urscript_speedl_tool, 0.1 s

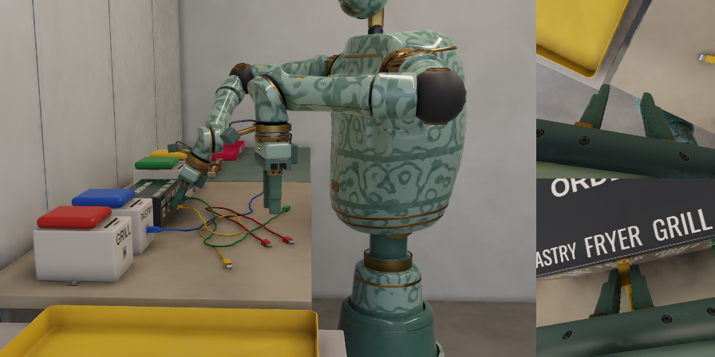R -263 387 1709, -49 87 3, 7 0 100, 15. L 7 259 1133, -1 100 0, -20 0 98, 42. Base. Camera 443, 0 18 98, 100 0 0

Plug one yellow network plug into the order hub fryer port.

speedl(in_tool([0.000, 0.000, 0.000, -0.01, -0.03, 0.00]), a=5) # right
rq_move(159) # right
speedl(in_tool([0.000, 0.000, 0.000, 0.00, 0.00, 0.00]), a=5) # left
rq_move(158) # left
set_base([0.000, 0.000, 0.00])
